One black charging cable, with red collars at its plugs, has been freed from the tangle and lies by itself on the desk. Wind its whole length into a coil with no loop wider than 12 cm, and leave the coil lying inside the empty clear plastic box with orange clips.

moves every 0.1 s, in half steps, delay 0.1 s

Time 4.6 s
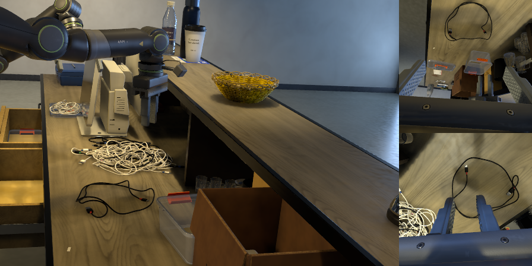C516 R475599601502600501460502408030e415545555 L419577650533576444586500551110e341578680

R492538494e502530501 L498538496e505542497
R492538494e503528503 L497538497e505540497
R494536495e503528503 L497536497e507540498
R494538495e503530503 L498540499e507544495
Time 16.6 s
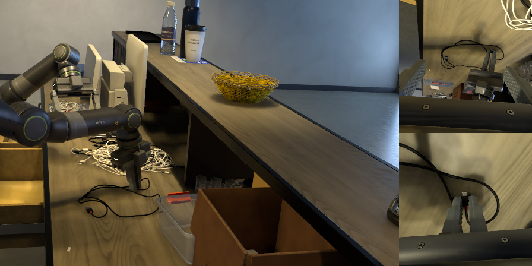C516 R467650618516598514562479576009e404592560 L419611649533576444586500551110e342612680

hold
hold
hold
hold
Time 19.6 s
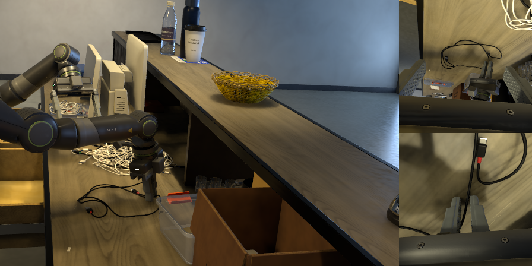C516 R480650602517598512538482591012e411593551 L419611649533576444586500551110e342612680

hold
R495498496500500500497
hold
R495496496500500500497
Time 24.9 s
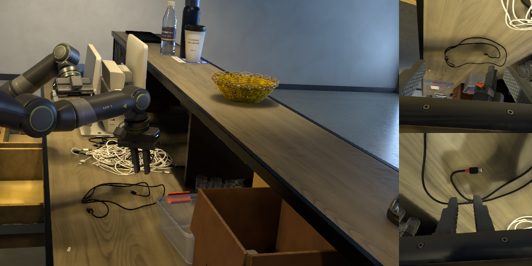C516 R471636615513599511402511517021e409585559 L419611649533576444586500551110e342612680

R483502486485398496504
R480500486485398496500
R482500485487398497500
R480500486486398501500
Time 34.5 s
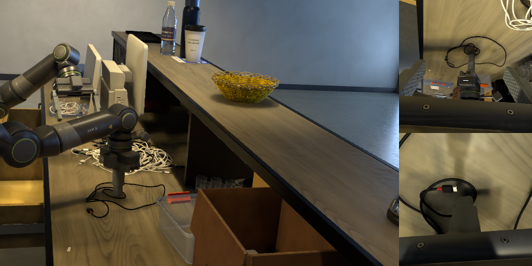C516 R455650604500600500580500441000e399603556 L419611649533576444586500551110e342612680

R492498501500412500500
R498500496500394500500
R498500496500392500500
R497500497500390500500
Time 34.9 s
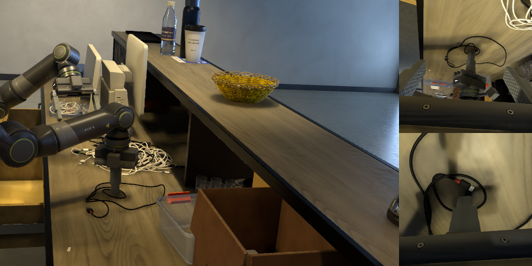C516 R454650605501600500599499510000e398604557 L419611649533576444586500551110e342612680

R497498497502390501500
R497498497502390501500
R498498496500392500500
R498500496500392500500
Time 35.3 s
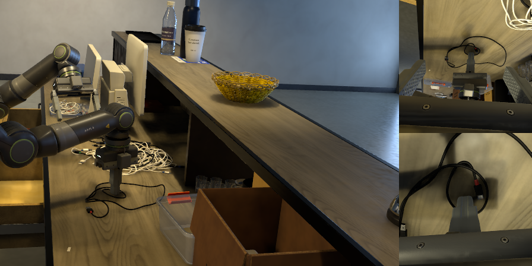C516 R454650605500600500559499581000e398604557 L419611649533576444586500551110e342612680

R497500497500390500500
R498498499500390500500
R497498497500390500500
R498498496500390500500
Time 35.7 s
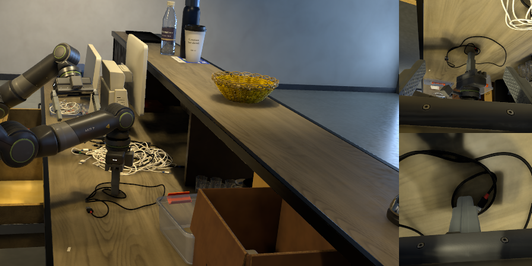C516 R454650605500600500478500598000e399604557 L419611649533576444586500551110e342612680

R498498496500392500500
R498498496500392500500
R497498497500390500500
R497500497500390500500
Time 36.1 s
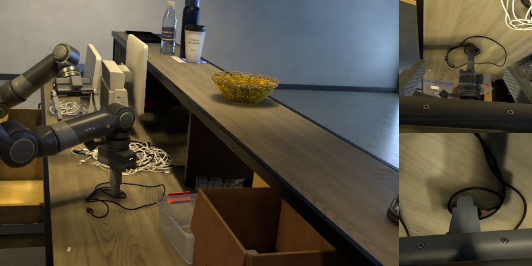C516 R454650605500600500413500549000e399604557 L419611649533576444586500551110e342612680

R497498497500392500500
R498498496500390500500
R500498497501390498500
R498500499501392498500
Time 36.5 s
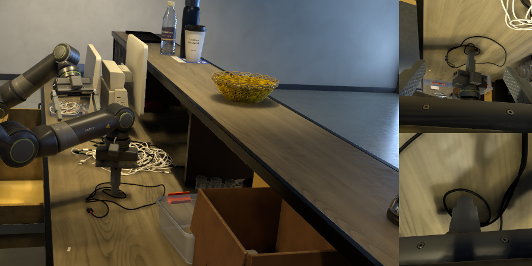C516 R454650605500600500405500468000e398604557 L419611649533576444586500551110e342612680

R497500497500392500500
R497498497500390500500
R498498496500390500500
R498498496500390500500
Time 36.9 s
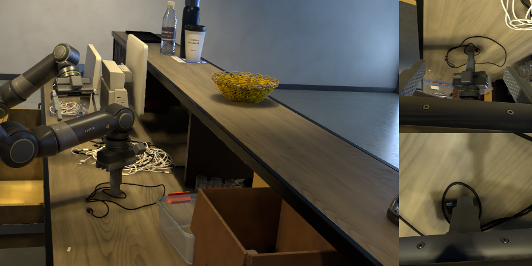C516 R454650605500600500460500408000e398604557 L419611649533576444586500551110e342612680

R498498496500390500500
R497498497500392500500
R497498497500398500500
R497498497500436500500
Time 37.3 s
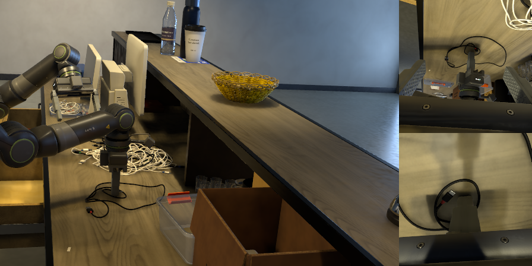C516 R454650605500600500540500408000e399604557 L419611649533576444586500551110e342612680

hold
hold
hold
R497504497
R497508497501500498540
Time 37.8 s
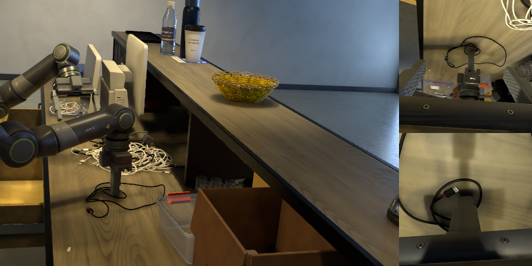C516 R454650605500600500548500412000e398604557 L419611649533576444586500551110e342612680

R497506497500500500540
R497500497500500500540
R497498497500500500540
R495498496500500500540
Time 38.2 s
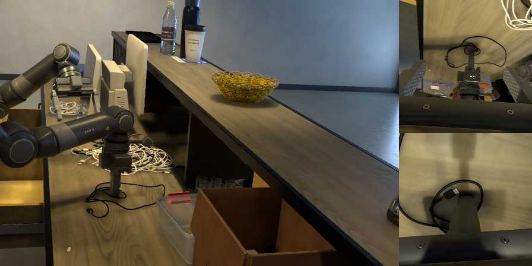C516 R454652605500600500548500412007e398604557 L419611649533576444586500551110e342612680

R497498497500500500540
R498498496500500500529
hold
hold
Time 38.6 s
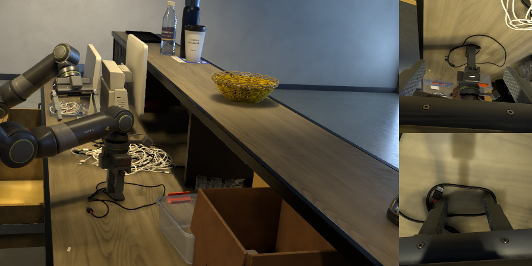C516 R454652605500600500548500412058e398604557 L419611649533576444586500551110e342612680

R497498497
R497498497501508498500
R497498497501544498500
R498498496500582500500
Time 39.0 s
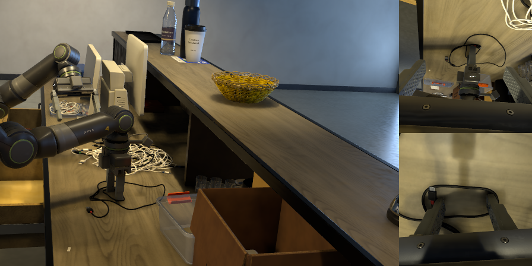C516 R454652605501600500542500409058e398605557 L419611649533576444586500551110e342612680

R500498497502598501500
R501498496500600500500
R499498494500602500500
R498498496501602498500
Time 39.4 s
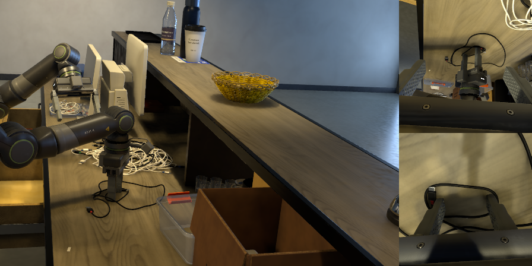C516 R454652605500600500469500405058e398604556 L419611649533576444586500551110e342612680

R498498496500602500500
R498496496500602500500
R499498494500602500500
R499500494500602500500
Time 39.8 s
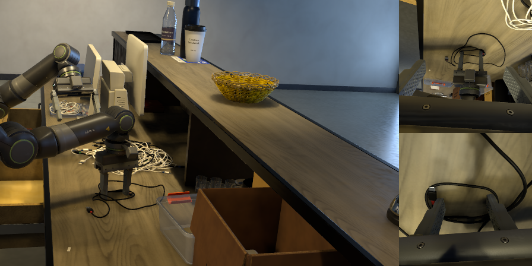C516 R454652604500600500411500454058e398604556 L419611649533576444586500551110e342612680

R501498496500602500500
R498496496500600500500
R498498496500602500500
R498498496500602500500
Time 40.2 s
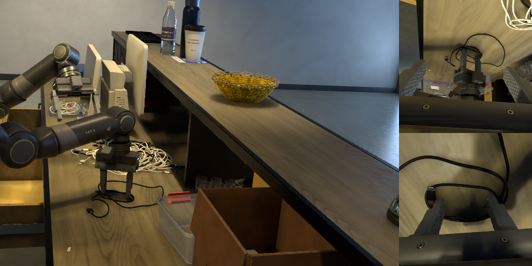C516 R455652604500600500405500530058e399604556 L419611649533576444586500551110e342612680

R498498496501602498500
R498498496501602498500
R498498496500602500500
R501498496500602500500
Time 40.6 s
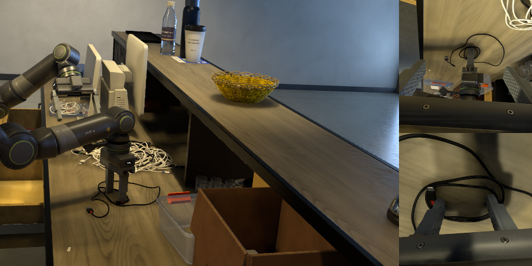C516 R455652604500600500454500589058e399604556 L419611649533576444586500551110e342612680

R498498496500602500500
R498498496500602500500
R498498496501600498500
R499498494501600498500
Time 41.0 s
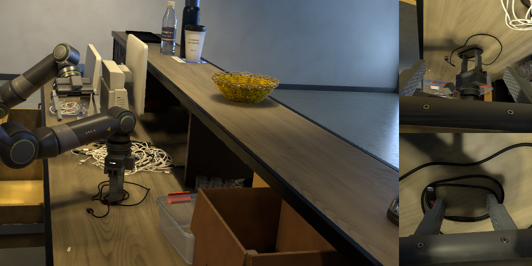C516 R455652603500600500530500595058e399604556 L419611649533576444586500551110e342612680

R498498496500602500500
R500498497500602500500
R498498496501602498500
R498498496501602498500
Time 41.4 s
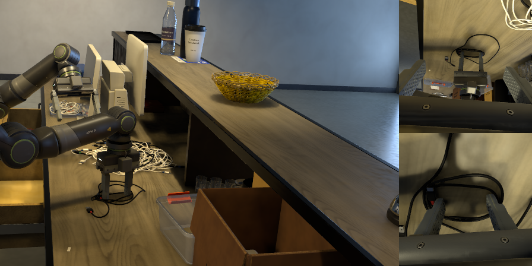C516 R456652603500600500589500546058e399604556 L419611649533576444586500551110e342612680

R498498496502602501500
R499498494500602500500
R499498494500602500500
R498498496501594498500
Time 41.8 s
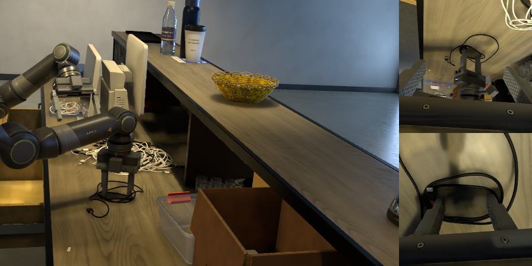C516 R456652602500600500595500470058e400604555 L419611649533576444586500551110e342612680

R498498496501558498500
R497498497500520500500
hold
hold
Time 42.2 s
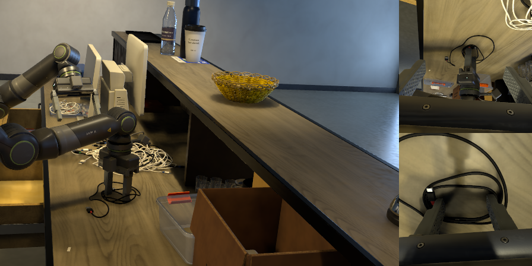C516 R456652602500600500579500438058e399604555 L419611649533576444586500551110e342612680

hold
hold
R497498497500500500460
R497498497500500500460
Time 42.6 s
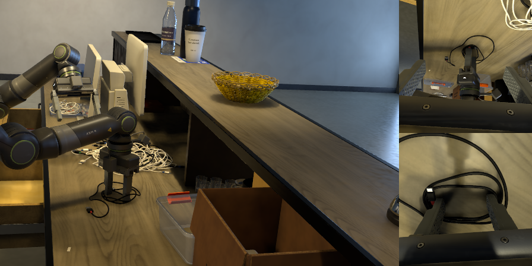C516 R456652602500600500579500438058e400604555 L419611649533576444586500551110e342612680

R498498499500500500460
hold
R498498496501500498460
R498498496501500498468
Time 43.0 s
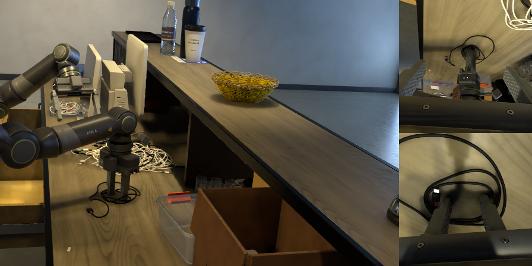C516 R456652603500600500579500438025e400604555 L419611649533576444586500551110e342612680

R497498497
hold
R497498497500492500500
R497498497500454500500
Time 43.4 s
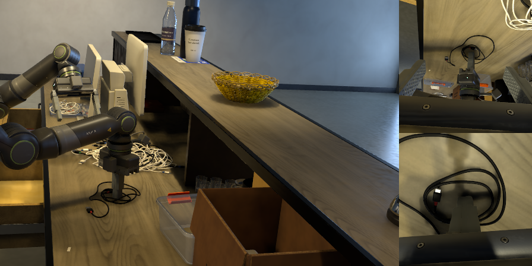C516 R456652603501600500579500439000e399604555 L419611649533576444586500551110e342612680

R497498497500412500500
R497498497500394500500
R497498497500392500500
R497498497500390500500
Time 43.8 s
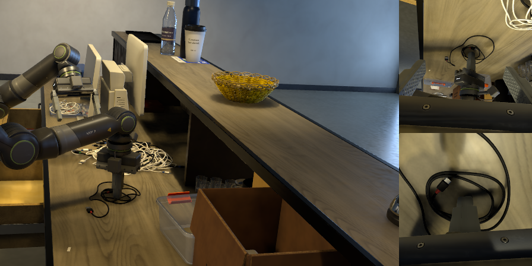C516 R456652603501600500600499500000e399604555 L419611649533576444586500551110e342612680

R497498497500390500500
R497498497500392500500
R497498497500392500500
R497498497500390500500
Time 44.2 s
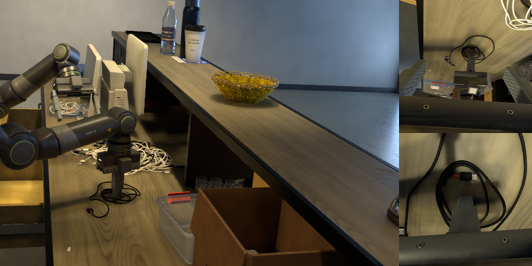C516 R456652603501600500567499574000e399604555 L419611649533576444586500551110e342612680

R497498497500390500500
R497498497500390500500
R497498497500392500500
R497498497500392500500
